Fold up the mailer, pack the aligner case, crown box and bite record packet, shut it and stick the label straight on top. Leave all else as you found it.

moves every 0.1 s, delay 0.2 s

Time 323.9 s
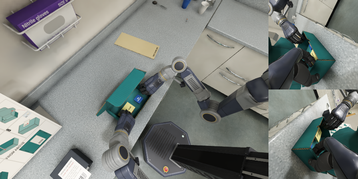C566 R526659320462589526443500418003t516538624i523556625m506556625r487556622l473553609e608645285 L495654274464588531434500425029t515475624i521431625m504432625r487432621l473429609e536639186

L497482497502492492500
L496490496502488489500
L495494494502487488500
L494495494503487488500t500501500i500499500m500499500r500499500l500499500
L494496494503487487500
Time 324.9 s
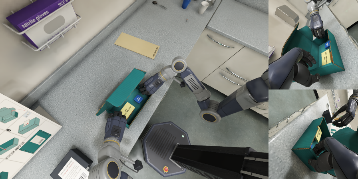C566 R526659320462589526443500418003t516538624i522556625m506556625r487556622l473553609e608645285 L490644269489595529476526407030t515476624i521430625m504431625r487430621l473428609e535639186

Ri497475487r501493497 L495495494502487488500
L495495494502487487500i500499500
L494495495502487487500
L493495495502487488500
L489494495503487488500
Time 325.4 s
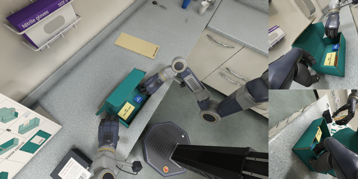C566 R526659320462589526443500418003t516538624i521556625m506556625r487556622l473553609e608645285 L487641266505594534507533406032t515476624i521430625m504430625r487429621l473427609e538640187

L486494496503487488500t500501500m500499500l500499500
L484493497502487488500
L484493497502487488500r500499500
L484493497502487488500
L485493497502487488500t500501500i500499500
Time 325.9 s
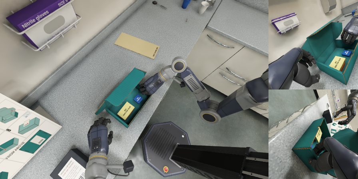C566 R526659320462589526443500418003t516538624i521556625m506556625r487555622l473553609e608645285 L480638264517589541537533413033t515477624i521430625m504429625r487429621l473427609e536640187

L485493497502487488500
L484493497503487488500l500499500e492495496
L485493500503487488500
L485492504502487488500
L487491511502488488500
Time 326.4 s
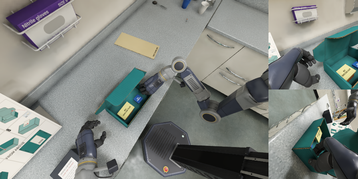C566 R526659320462589526443500418003t516538624i521556625m506556625r487555622l473553609e608645285 L470633263526581552567524429034t515478624i521429625m504429625r487428621l473426609e532638186

L488491514502488489500m500499500r501499500
L491492513502490491500
L494494510502493494500
L498496506501496497500
L500498502
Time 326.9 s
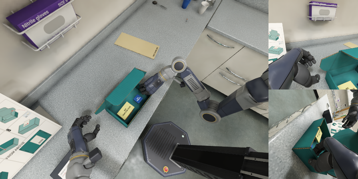C566 R526659320462589526443500418003t516538624i521556625m506556625r487555622l473553609e608645285 L464630269530574560581514443035t515478624i521429625m504428625r488427621l473426609e527635187

hold
hold
L503503511500503500500m500501500r500501500
Rt505540476i498474486m499489495 L505507523500506500500m500499500r500502500l500501500
L511510528t501493499i499503500m500501500
L515511525500501501500t500497500m500503500r500502500l500503500
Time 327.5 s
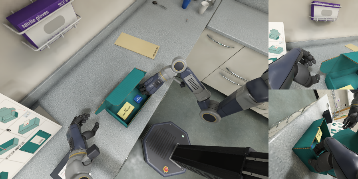C566 R526659320462589526443500418003t516538624i521556625m505556625r487555622l473553609e608645285 L464630273532574560580513441034t515478624i521429625m504428625r488428621l473426609e524635189

L515509518t500489500i500511500m500512500r500510500l500511500
L511505510i500510500r500510500l500511500
L505502504t501486497i500508498m500503499r500506500l500506500
Lt500499500i500503500m500502500r500502500l500503500
Lt501493498i500505499m500503500r500502500
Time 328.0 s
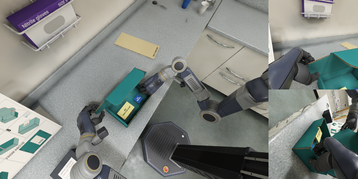C566 R526659320462589526443500418003t516538624i522556625m504556625r488555622l473553609e608645285 L469635283533574559578514439014t515467624i521439625m504438625r488438621l473436609e527637192

L501499500t502483493i500511497m501508498r500506500l500506500
Lt500499501i500504500m500505500r500504500l500506500
Lt499508502i500497501m500504500r500505500l500506500
Lt500501500i499501499m500499500l500502500
Lt502480491i499510495m500503497
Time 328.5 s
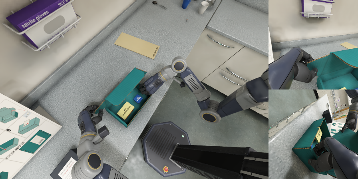C566 R526659320462589526443500418003t516538624i522556625m504556625r488555622l473553609e608645285 L469635283533574559578514439003t516462623i521444625m504443625r488443621l472443610e527637192

Lt505462479i499521490m501509495r500503500l500502500
Lt505463478i499521490m501511495r500506497
Lt505466479i499522489r501508496
Lt505467480i500523489
Lr501506497
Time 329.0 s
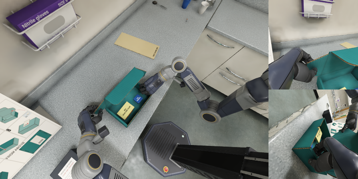C566 R526659320462589526443500418003t516538624i522556625m504556625r488555622l473553609e608645285 L469635283533574559578514439000t516456621i520445624m505445623r487445621l472445610e527637192

Lt505467479
Lr500505498
hold
Rt504540476i497473485m501491495 L502500500500499500500
L503500499500496500500
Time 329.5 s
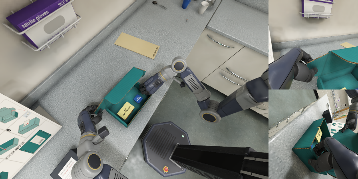C566 R526659320462589526443500418003t516538624i522556625m504556625r488555622l473553609e608645285 L469635283533574559578514439000t516457622i520445624m505445623r487446621l472446610e527637192

L506501497501490499500
L508501496502485499500e529513502
L510501496503482499500e535514506
L510502496503481499500
L510502496503481499500
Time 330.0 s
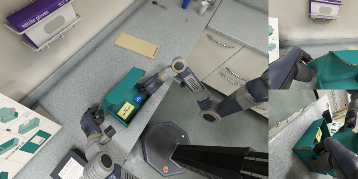C566 R526659320462589526443500418003t516538624i521556625m504556625r488555622l473553609e608645285 L472636282517571569591515461000t516457622i520445624m505445623r487446621l472446610e539642194

L510502497503482499500
L510502498503482499500
L510502498503481498500
L510503499503481498500
L510503499503481498500
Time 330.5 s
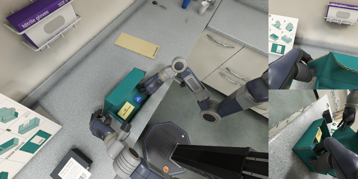C566 R526659320462589526443500418003t516538624i521556625m504556625r488555622l473553609e608645285 L475636281493566575599515496000t516457622i520445624m505445623r487446621l472446610e561646204

L510503500503481498500t504467480i499523488r501506497
L509503500504482498500t503470482i500520490m499509496
L509503500503486498500t502476487i499516492m499507497r501505498
L508503499502491499500t501484493i499511495m500504498r501504499e518496506
L508504498t501494498i502504498m501502499r500501500
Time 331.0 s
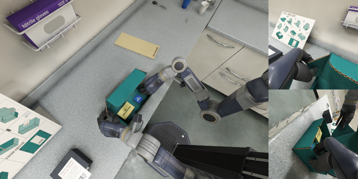C566 R526659320462589526443500418003t516538624i521556625m504556625r488555622l473553609e608645285 L479637281471562573596513526000t515457622i517446624m504445624r487445621l472446610e575645208

L508504497t502500500i503499501m501499500r500499500l500499500
L508504498t501502500i501498500m501498500r500498499l500497500
L509504498t500500499i501500500m501500500r500500499l500498500
L510503499t500501500i501499500m501499500r500499499l500498500
L511502501t500506500i501496499m500496499r500495500l500494500
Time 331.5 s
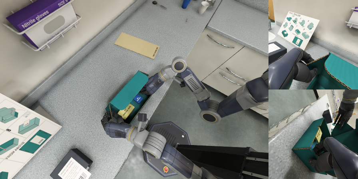C566 R526659321462589526443500418003t516538624i521556625m504556625r488555622l473553609e608645285 L482639280470562573595512528002t516459622i520442625m505442624r487442621l472444610e584643211

L511501503500500500500t499513502i500489500m499488500r500489500l500489500
L512502504t499509502i500494500m499492500r500494500l500493500
L513502504t499512502i499489500m498487500r500490500l499488500
L512502505m498491500r500495500l500492500e507497498
L510501508t500510501i499492499m498488500r500492500l500490500e501500498
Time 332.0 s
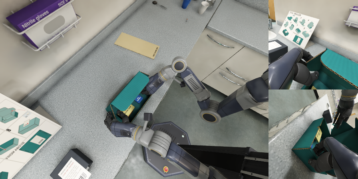C566 R526659321462589526443500418003t516537624i521555625m504556625r488555622l473553609e608645285 L488640281470562573595513529026t515470624i521428626m505430625r487434621l472433610e591640212

L509500512m500496500
L508500513t500507500i500497499m501500501r500493500l500494499
L508499513t500507500i500498500m501500501r500494500l500494499
Ri498472484m500491496 L508499513i501500500
L508499512t500505500m500498500r500497500l500496500
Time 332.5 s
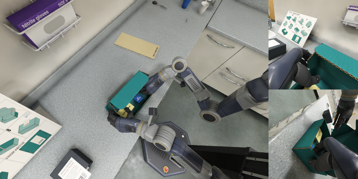C566 R526659321462589526443500418003t516537624i521556625m504556625r488555621l473553609e608645285 L492639286470562573595513529050t515482625i520414624m504421625r487423621l472421609e592640212

L507499510i501505501
L505499507i500507501
Li500509501
Rm501492496r501496499 L500500498t500501500m500499500r500498500l500499500
L490499481i500507500
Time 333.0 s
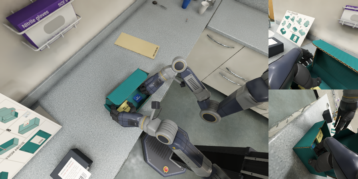C566 R526660321462589526443500418003t516537624i520556625m504555625r488554621l473553609e608645285 L494639290470562573595512529055t515487625i521414625m504419625r487420621l472417609e591640214

L480496464t500503500i500504500m500497500r500497500l500497500
L476490461500500500500m500498500
Rt503539477r500495498 L479486469i500499500
L488490483i500498500
L497496494
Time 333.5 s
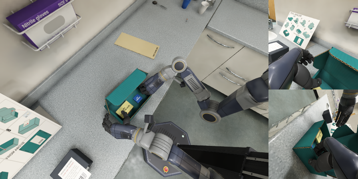C566 R526659320462588526443500418003t516538624i520556625m504555625r488554622l473553609e608645285 L484635275470562573595512529057t515490625i521419625m504417625r487417621l472414609e587642210

Li500498500
hold
hold
Re503500504
Re506501508
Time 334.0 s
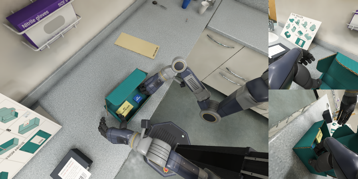C566 R526659321462588526443500418003t516538624i520556625m504555625r487554622l473553609e608645285 L484635274470562573595512529058t515490625i521417625m504417625r487417621l472414609e586642209

Re507502509
Re507502509
Re506501509
Re506501508
hold
